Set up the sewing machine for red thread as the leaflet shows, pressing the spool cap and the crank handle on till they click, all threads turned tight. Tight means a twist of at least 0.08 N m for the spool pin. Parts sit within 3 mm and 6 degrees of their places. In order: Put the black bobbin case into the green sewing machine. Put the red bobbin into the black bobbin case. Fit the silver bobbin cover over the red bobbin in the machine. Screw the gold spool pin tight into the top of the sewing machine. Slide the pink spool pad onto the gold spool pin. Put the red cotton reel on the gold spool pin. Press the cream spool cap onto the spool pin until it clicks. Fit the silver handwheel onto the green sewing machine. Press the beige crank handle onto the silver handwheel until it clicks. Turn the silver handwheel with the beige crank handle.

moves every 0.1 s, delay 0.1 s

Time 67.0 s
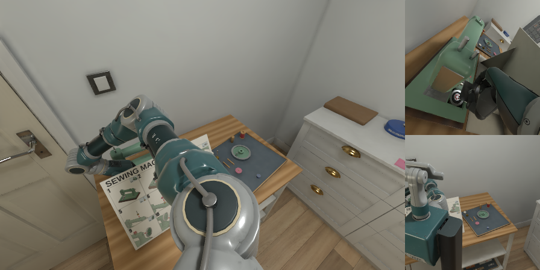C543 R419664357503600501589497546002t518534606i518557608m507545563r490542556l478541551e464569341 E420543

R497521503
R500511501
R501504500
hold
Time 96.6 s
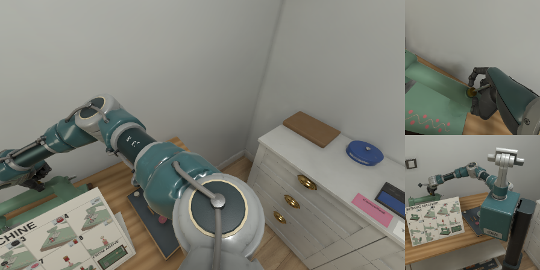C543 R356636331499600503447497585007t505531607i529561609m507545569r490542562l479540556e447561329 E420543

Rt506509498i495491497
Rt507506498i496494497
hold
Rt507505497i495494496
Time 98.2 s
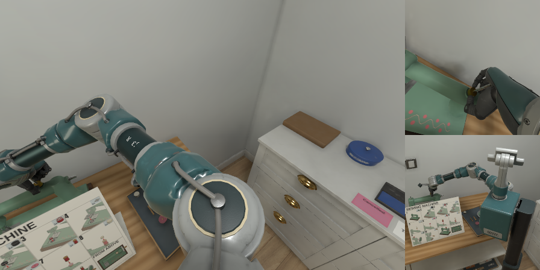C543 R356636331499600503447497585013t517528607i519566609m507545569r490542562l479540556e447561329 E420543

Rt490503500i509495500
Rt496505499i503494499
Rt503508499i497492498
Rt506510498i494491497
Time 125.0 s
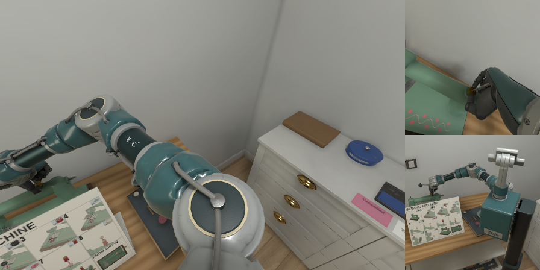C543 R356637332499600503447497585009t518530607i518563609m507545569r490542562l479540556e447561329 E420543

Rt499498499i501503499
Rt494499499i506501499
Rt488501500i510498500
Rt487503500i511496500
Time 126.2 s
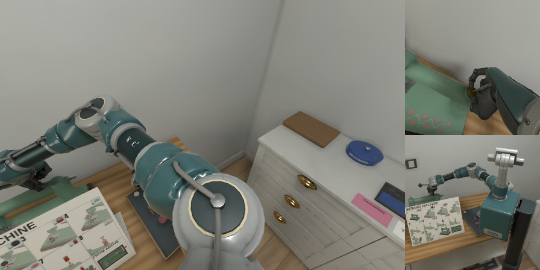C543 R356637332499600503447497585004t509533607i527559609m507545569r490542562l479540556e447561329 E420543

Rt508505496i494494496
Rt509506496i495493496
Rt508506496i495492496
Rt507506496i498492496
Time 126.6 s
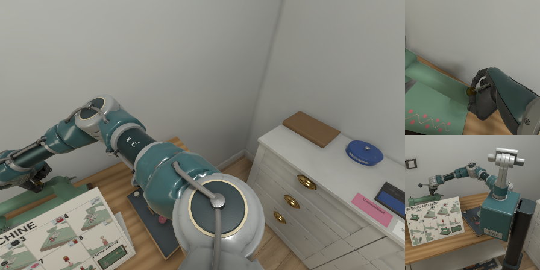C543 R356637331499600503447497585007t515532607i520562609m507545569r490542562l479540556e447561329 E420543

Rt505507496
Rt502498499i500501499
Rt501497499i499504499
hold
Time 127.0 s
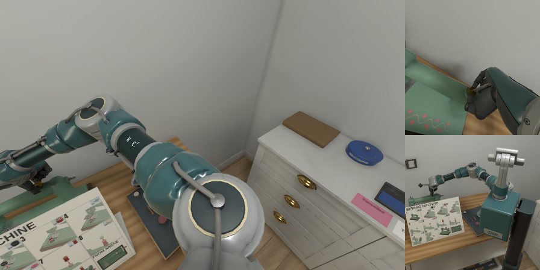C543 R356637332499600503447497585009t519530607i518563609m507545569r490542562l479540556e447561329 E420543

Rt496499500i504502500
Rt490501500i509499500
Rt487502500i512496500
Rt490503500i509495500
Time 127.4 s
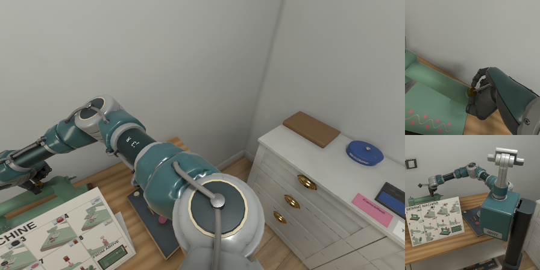C543 R356637331499600503447497585012t513529606i524565608m507545569r490542562l479540556e447561328 E420543

Rt496505500i503494500
Rt503508499i497492498
Rt506510498i494491497
Rt507506498
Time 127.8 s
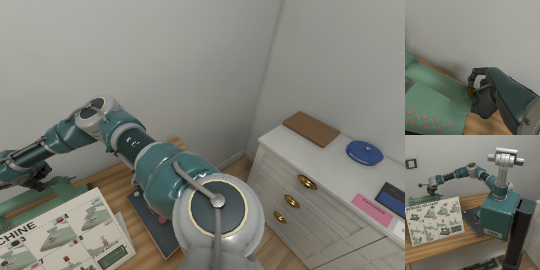C543 R356637332499600503447497585003t507534607i529558608m507545569r490542562l479540556e447561329 E420543

hold
Rt507505497i496494496
Rt507505497i495494496
Rt508505497i494494496
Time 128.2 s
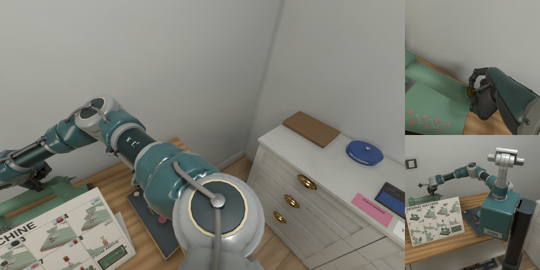C543 R356637331499600503447497585004t509533607i527559609m507545569r490542562l479540556e447561329 E420543

Rt508505496i494494496
Rt508506496i495493496
Rt507506496
Rt506507496
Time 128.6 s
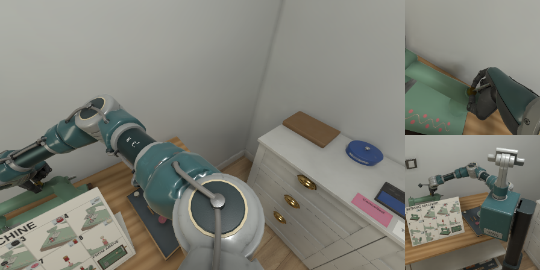C543 R356637331499600503447497585007t516532607i519563609m507545569r490542562l479540556e447561329 E420543

Rt503499499i500500499
Rt502497499i500503499
Ri499504500
Rt498498500i502503500
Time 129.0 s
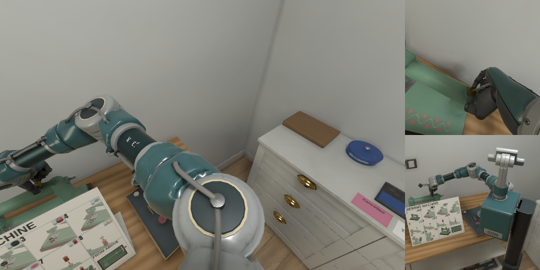C543 R356637332499600503447497585011t519529607i518564608m507545569r490542562l479540556e447561329 E420543

Rt492500500i507500500
Rt487501500i511497500
Rt487503500i510496500
Rt493504500i505495500
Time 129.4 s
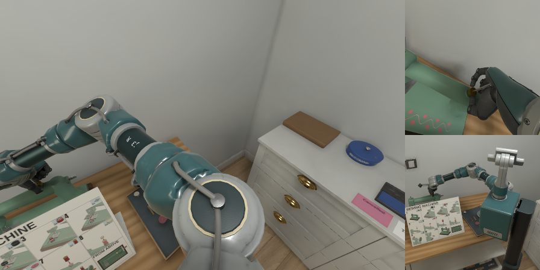C543 R356637331499600503447497585012t512528607i525565609m507545569r490542562l479540556e447561329 E420543

Rt501507499i499493498
Rt506509498i495491497
Rt507507498i495492497
hold
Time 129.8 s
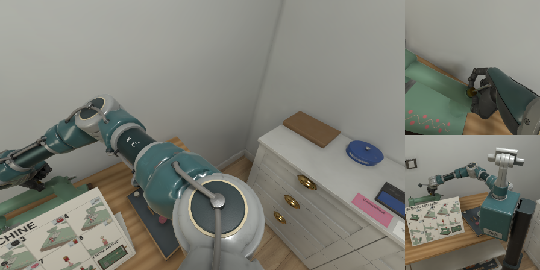C543 R356637331499600503447497585003t507534606i528559608m507545569r490542562l479540556e447561329 E420543

Rt507505498i496494497
Rt507505498i495494497
Rt508505497i495494496
Rt509506496i495494496
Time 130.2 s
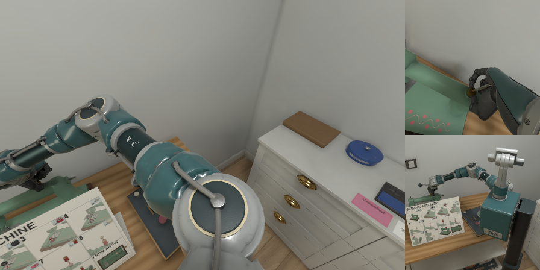C543 R356636332499600503447497585005t510533607i525560609m507545569r490542562l479540556e447561329 E420543

Rt509506496i495493496
Rt508506496i496492496
Rt507507496
Rt503499499i498499499
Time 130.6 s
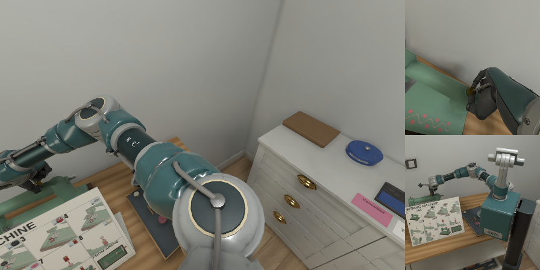C543 R356637332499600503447497585008t517531607i519562609m507545569r490542562l479540556e447561329 E420543

Rt502498499i499502500
Rt502497499i499504500
Rt500498499i500503499
Rt495499500i505502500
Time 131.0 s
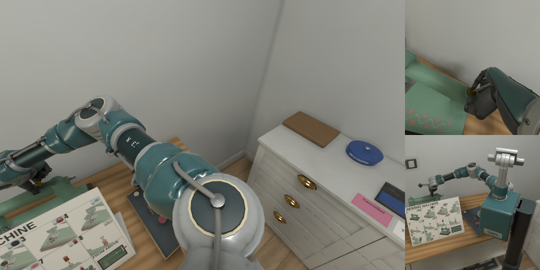C543 R356637331499600503447497585011t519529607i517564609m507545569r490542562l479540556e447561328 E420543

Rt489501500i510499500
R502499499t487503500i512496500
Rt491504500i508495500
Rt498506500i502493499
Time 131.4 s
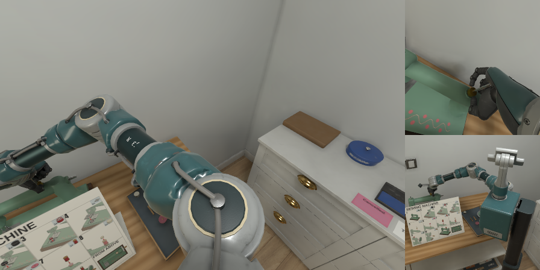C543 R356637331499600503447497585010t507530606i529564609m507545569r490542562l479540556e447561329 E420543

Rt504508499i496491498
Rt506509498i494491497
Rt506506498
Rt507505498
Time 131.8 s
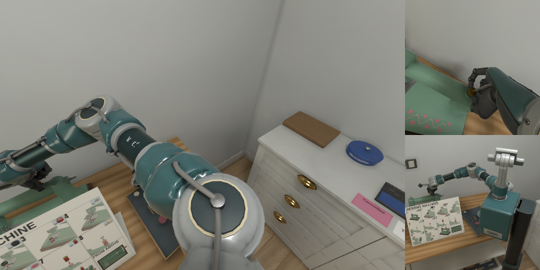C543 R356637332499600503447497585003t507534607i528559609m507545569r490542562l479540556e447561329 E420543

Rt507505497i495494496
Rt508505497i495494496
Rt509505497i495494496
Rt509506496i495493496
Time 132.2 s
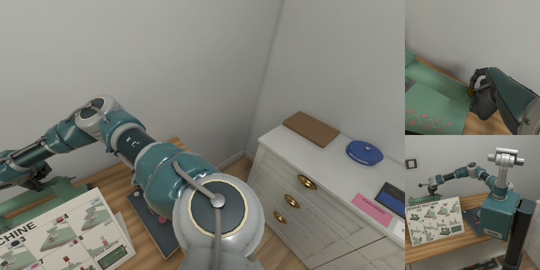C543 R356637332499600503447497585005t510533607i525561610m507545569r490542562l479540556e447561329 E420543

Rt509506496i495492496
Rt508507496
hold
Rt502499499i499500499
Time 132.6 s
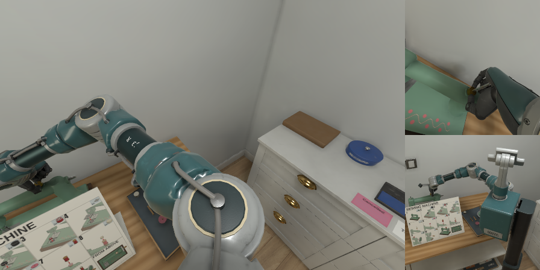C543 R356637332499600503447497585008t518531607i518562609m507545569r490542562l479540556e447561329 E420543

Rt501497499i499504499
hold
Rt497498500i503503500
Rt491500500i508500500
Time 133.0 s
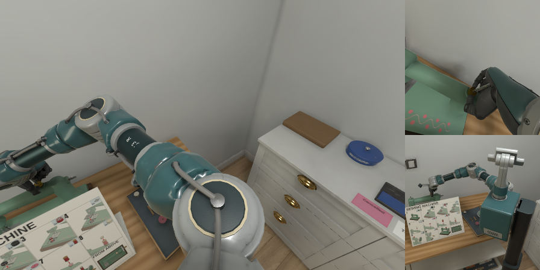C543 R356637331499600503447497585012t519528606i517566608m507545569r490542562l479540556e447561329 E420543

Rt487502500i512497500
Rt489503500i510496500
Rt495505499i504494499
Rt502507499i498492498
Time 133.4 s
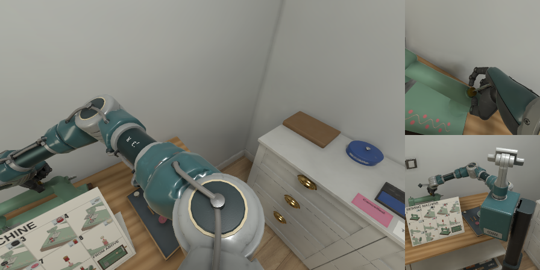C543 R356637331499600503447497585010t507529607i529564609m507545569r490542562l479540556e447561329 E420543

Rt506510498i495490497
Rt507507499i495492498
Ri495494497
Rt507505498
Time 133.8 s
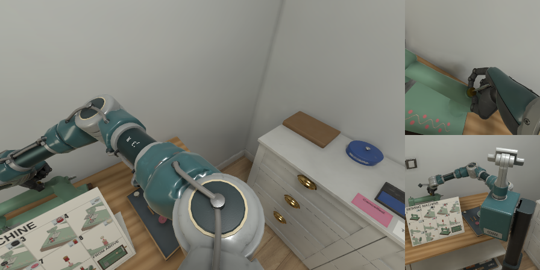C543 R356637332499600503447497585003t508534607i528559609m507545569r490542562l479540556e447561329 E420543

Rt507505497i494494496
Rt508506497
Rt509506497i495493496
Rt508506496i495492496
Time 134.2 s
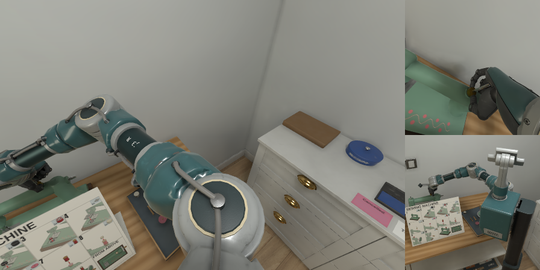C543 R356637332499600503447497585006t512533608i524562610m507545569r490542562l479540556e447561329 E420543

Rt507507496
Rt506507496
Rt503499499i500500499
Rt502498499i500503499
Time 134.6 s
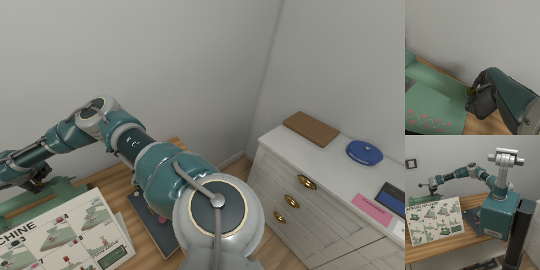C543 R356637332499600503447497585008t518531607i518562609m507545569r490542562l479540556e447561329 E420543

Rt501497499i499504499
Rt499498500i501503500
Rt493499500i506501500
Rt488501500i510498500
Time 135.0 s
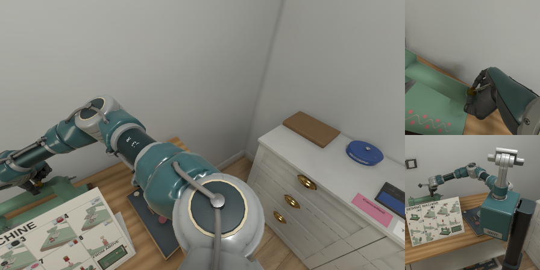C543 R356637331499600503447497585013t519528607i518566609m507545569r490542562l479540556e447561328 E420543

Rt487503500i511496500
Rt492504500i506495500
Rt499506500i500493499
Rt505509498i496491497
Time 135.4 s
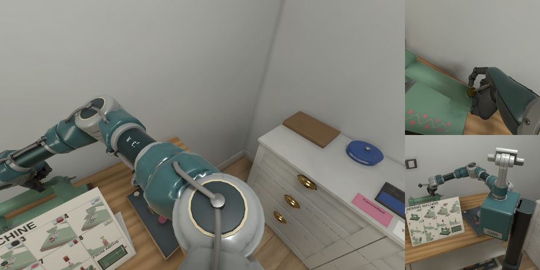C543 R356637331499600503447497585008t505531607i530562609m507545569r490542562l479540556e447561329 E420543

Rt506509498i495491497
Rt507506498i496493497
hold
Rt507505497i495494496
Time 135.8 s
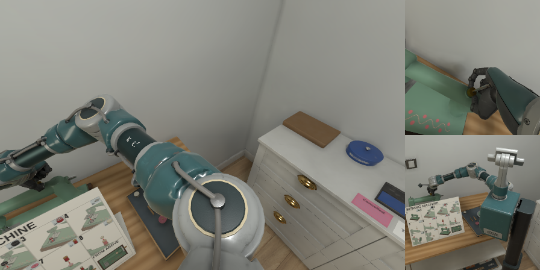C543 R356637332499600503447497585003t508534607i528559609m507545569r490542562l479540556e447561329 E420543

Rt507505497i494494496
Rt508505497i494494496
Rt509506496i495493496
Rt508506496i496492496
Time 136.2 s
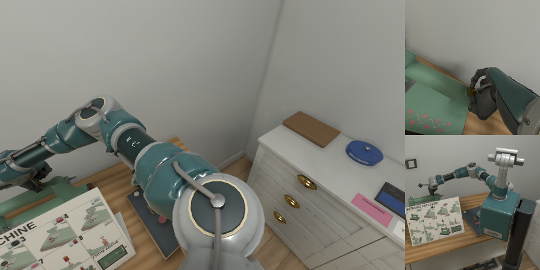C543 R356637332499600503447497585006t512533607i523562609m507545569r490542562l479540556e447561329 E420543

Rt507507496
hold
Rt502498499i499501499
Rt502497499i499504499
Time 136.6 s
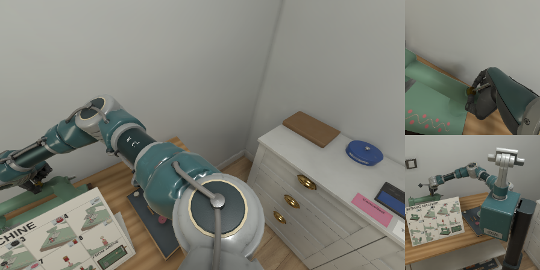C543 R356637332499600503447497585008t518531607i518562609m507545569r490542562l479540556e447561329 E420543

Rt501497499
Rt496499500i504502500
R501499499t490501500i509499500
Rt487502500i512497500
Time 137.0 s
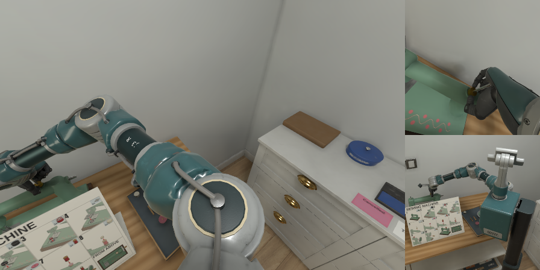C543 R356637331499600503447497585013t518528606i518566608m507545569r490542562l479540556e447561328 E420543

Rt490503500i509495500
Rt497505500i503494499
Rt503508499i497492498
Rt506510498i494491497
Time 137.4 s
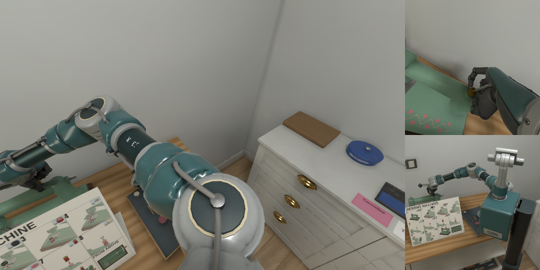C543 R356637331499600503447497585006t506532607i530560608m507545569r490542562l479540556e447561328 E420543

Rt506507498
Rt506506498
Rt507505498i495494497
Rt508505497
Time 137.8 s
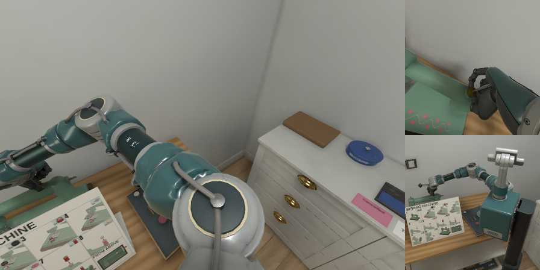C543 R356637332499600503447497585004t508534607i527559609m507545569r490542562l479540556e447561329 E420543

Ri494494496
Rt508506496
Rt508506496i495493496
Rt507507496
